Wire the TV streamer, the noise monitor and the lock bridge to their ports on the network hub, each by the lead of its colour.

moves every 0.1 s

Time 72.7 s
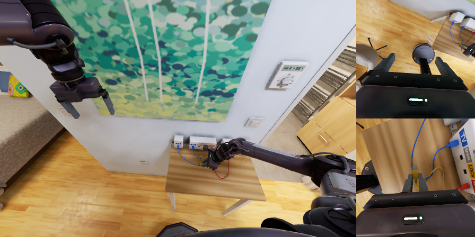C544 R544689340461591515537500593015e614587281 L428574331500600500598500517110e408500257

R508499514500535500500
R508499514500535500500
R508499514501535500500e497505500
R508499515501535500500
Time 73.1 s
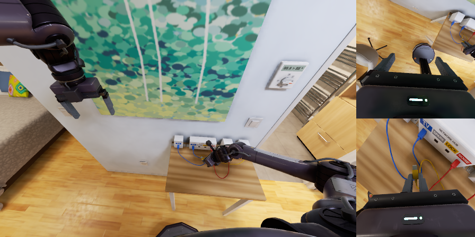C544 R548689347474591533579500561015e615588279 L428574331500600500598500517110e408500257

R508499514500534500500
R508500514499535500500
R508501516500534500500
R507506518500528499500
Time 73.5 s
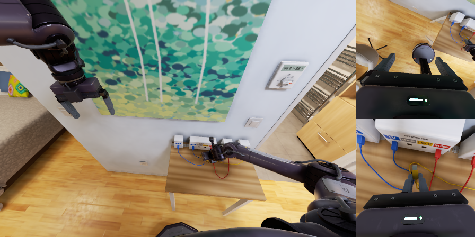C544 R552689354494591542599501513015e611594280 L428574331500600500598500517110e408500257

R506511520500521499500
R503512520500512500500
R502512517
R501509511
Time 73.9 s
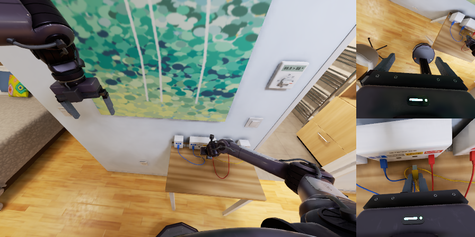C544 R554695363503591541600500492015e603600283 L428574331500600500598500517110e409500257

R500504507
R500501503
hold
R500499499
